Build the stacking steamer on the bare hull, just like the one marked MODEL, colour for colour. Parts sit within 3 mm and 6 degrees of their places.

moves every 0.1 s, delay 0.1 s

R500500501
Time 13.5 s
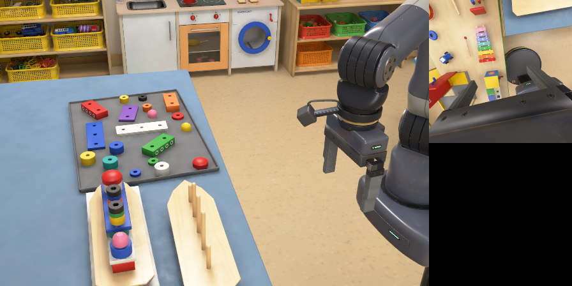C532 R556637434501600500465500594110e608560498

B501497500
B502491500
B504481500
B506471500
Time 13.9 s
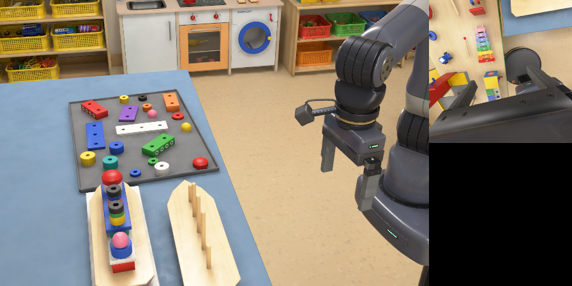C532 R553637439500600501465499594110e606560501

B509462500
B510455500
B512449500
R500499501 B513443500
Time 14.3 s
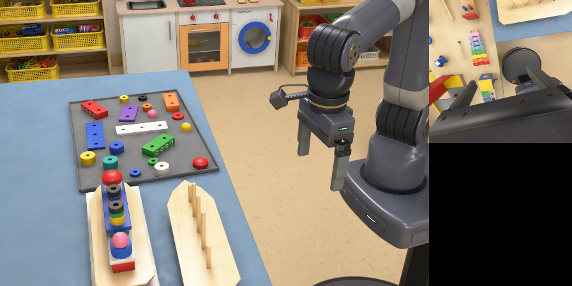C532 R543637454500600501465500594110e596560518

B514438500
B514434500
B515434499
B515435499
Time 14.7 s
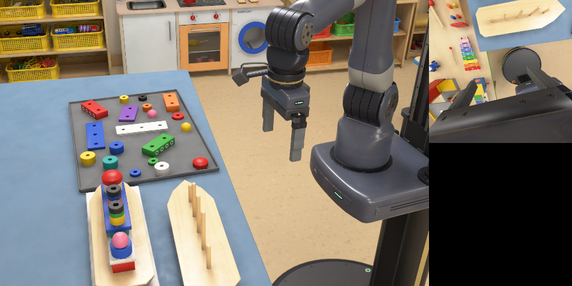C532 R525636481501600500465500594110e580560542

B515435500
B514437500
B513440500
B512447500
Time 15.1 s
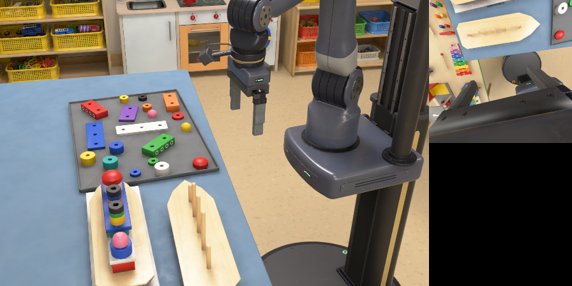C532 R512637502501600500465500594110e564560565

B511453500
B509460500
B507468500
B505477500
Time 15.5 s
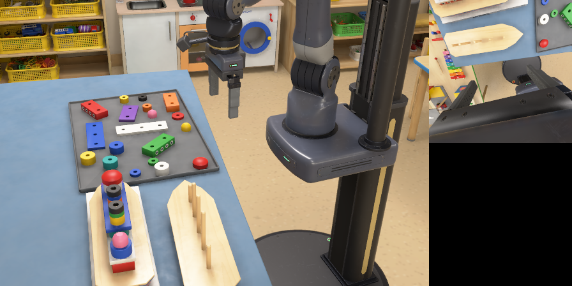C532 R502636517501600500465500594110e554560580

B503486500
hold
hold
hold
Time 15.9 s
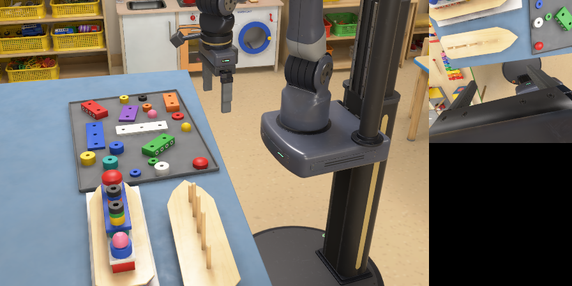C532 R500637520501600500465500594110e552560583

hold
hold
R497493503500499500460
R492489506500497499460
R481495513500493498460
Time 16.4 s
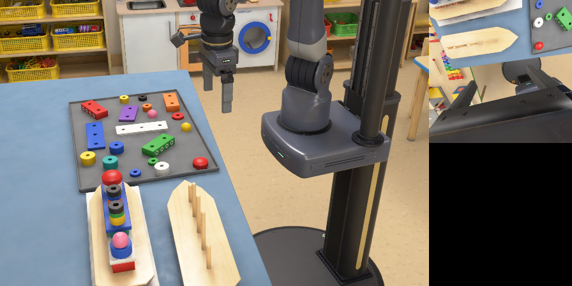C532 R499635520501600500464500593104e552560584

R469507520501488498460
R459518527502482497465
R455524530503476496500
R453528531504472496500
